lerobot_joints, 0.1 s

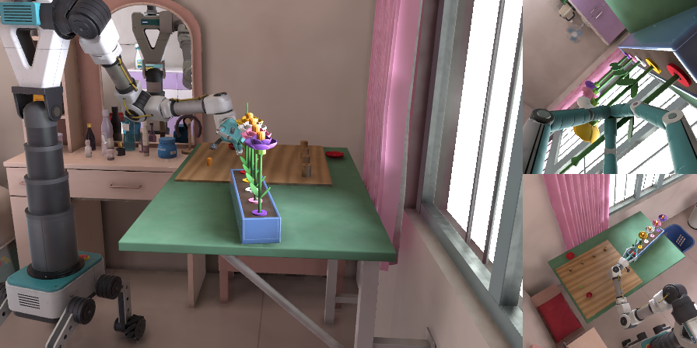R joints 39 -2 93 106 60 53 150, -32 -720 932, -89 -46 -2, 45 -85 -29, 0, tips 0 -4 198, 5 3 199, -6 4 199. Torso joints 388. Base. Camera -1362 -1177 1253, 92 27 -28, 28 -96 2
{"j1.pos": 38.9, "j2.pos": -2.4, "j3.pos": 92.5, "j4.pos": 106.5, "j5.pos": 60.3, "j6.pos": 52.6, "j7.pos": 150.4, "grip.pos": 0, "thumb_x.pos": 0.0, "thumb_y.pos": -3.7, "thumb_z.pos": 198.3, "index_x.pos": 4.5, "index_y.pos": 2.8, "index_z.pos": 198.9, "middle_x.pos": -5.8, "middle_y.pos": 4.3, "middle_z.pos": 199.2, "t1.pos": 388.1, "forward.pos": 0.0, "left.pos": 0.0, "turn_left.pos": 0.0}

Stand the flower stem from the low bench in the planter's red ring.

{"j1.pos": 38.3, "j2.pos": -2.3, "j3.pos": 92.6, "j4.pos": 105.4, "j5.pos": 60.3, "j6.pos": 53.2, "j7.pos": 151.5, "grip.pos": 10, "thumb_x.pos": 0.0, "thumb_y.pos": 11.6, "thumb_z.pos": 192.0, "index_x.pos": -14.9, "index_y.pos": -8.3, "index_z.pos": 189.2, "middle_x.pos": 14.2, "middle_y.pos": -8.7, "middle_z.pos": 189.4, "t1.pos": 388.1, "forward.pos": 0.0, "left.pos": 0.0, "turn_left.pos": 0.0}
